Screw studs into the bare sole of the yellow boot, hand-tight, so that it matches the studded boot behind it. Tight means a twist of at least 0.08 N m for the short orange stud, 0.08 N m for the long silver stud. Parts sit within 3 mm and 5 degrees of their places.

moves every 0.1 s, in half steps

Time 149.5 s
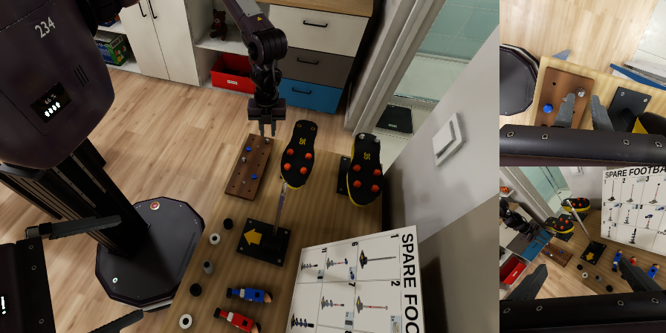C554 R463585274567556548536533412110e352584238 L517654396506600500600494499025e475551452

L497524500497436518500
L497510500500466510500
L498502499500490503500
hold
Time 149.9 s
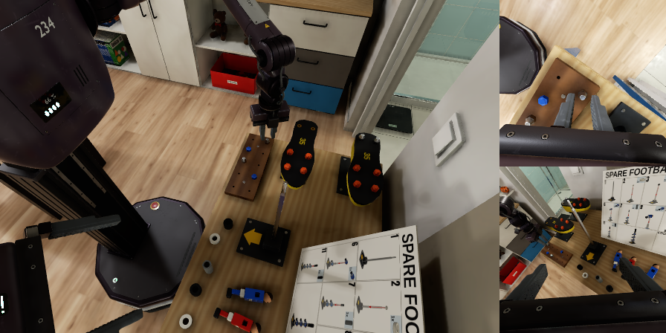C554 R463585274567556548536532412110e352584238 L517656395500600500598500521025e478553449

L499498502
hold
L499506502
L497516500
L497522500
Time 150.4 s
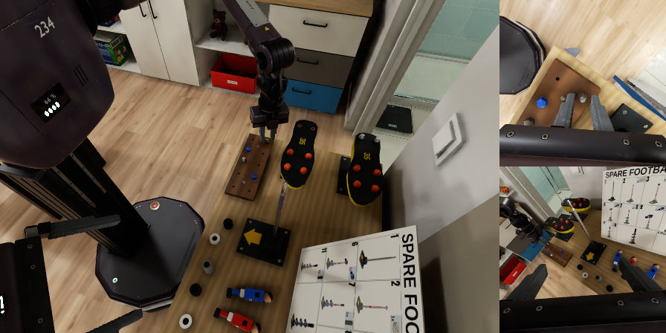C554 R463585274567556548536532412110e352584238 L517659396500600500598500521025e478554448

L500522500500498500500
L500518500
L497510500
L496504502
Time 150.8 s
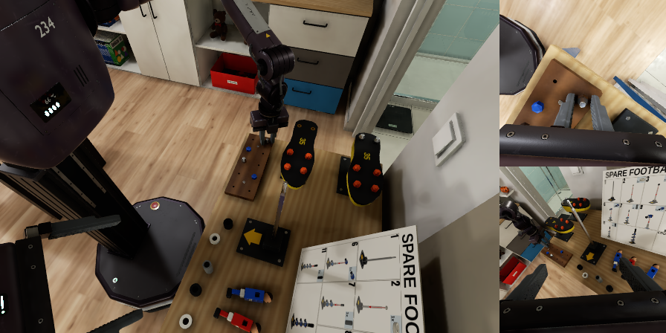C554 R463585274567556548536532412110e352584238 L517662395500600500598500522025e479556447

hold
hold
L500500500500500500485
hold
hold
